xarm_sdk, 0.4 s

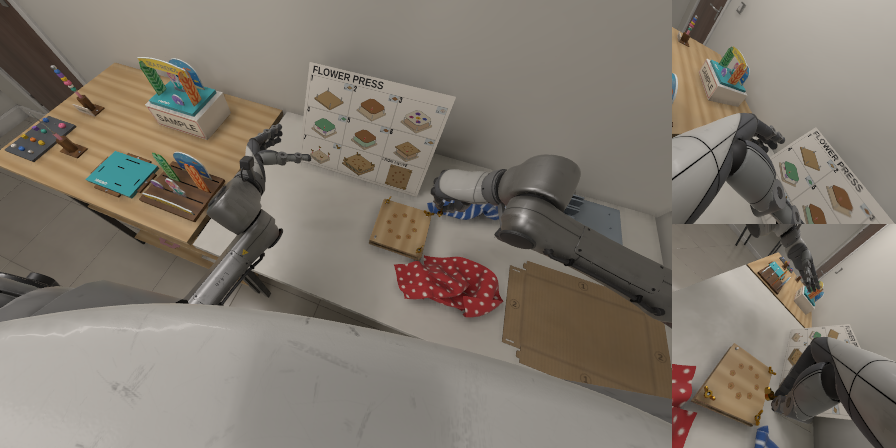R 503 -169 187, 24 -9 -97, 35 94 0, 0, tips 17 40 135, 18 55 135, 7 47 72, -11 45 64. L 571 213 249, 74 -63 -23, -62 -78 10, 104, tips 9 10 133, 25 -112 135, 6 -113 135, -11 -113 131. Base. Camera 117 12 735, 46 9 -88, 19 -98 0
right.set_servo_cartesian([502.6, -168.6, 186.6, -180.0, 14.8, 159.6])
right.set_gripper_position(0)
right.move_thumb(16.7, 40.1, 134.9)
right.move_index(18.1, 54.5, 135.2)
right.move_middle(6.9, 47.2, 71.8)
right.move_ring(-10.7, 44.8, 64.1)
left.set_servo_cartesian([570.8, 212.9, 249.5, 156.0, -75.6, -15.4])
left.set_gripper_position(850)
left.move_thumb(8.8, 9.9, 133.1)
left.move_index(24.9, -112.5, 134.8)
left.move_middle(6.5, -112.5, 135.3)
left.move_ring(-11.4, -113.2, 131.3)
base.move(0.0, 0.0, 0.0)

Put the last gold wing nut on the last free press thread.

right.set_servo_cartesian([481.2, -51.1, 122.6, -180.3, 15.0, 166.8])
right.move_thumb(18.1, 48.1, 132.2)
right.move_index(18.1, 53.5, 134.2)
right.move_middle(6.9, 47.2, 71.7)
right.move_ring(-10.7, 45.5, 63.3)
left.set_servo_cartesian([570.7, 213.8, 249.3, 155.7, -75.7, -15.2])
base.move(0.0, 0.1, 0.0)
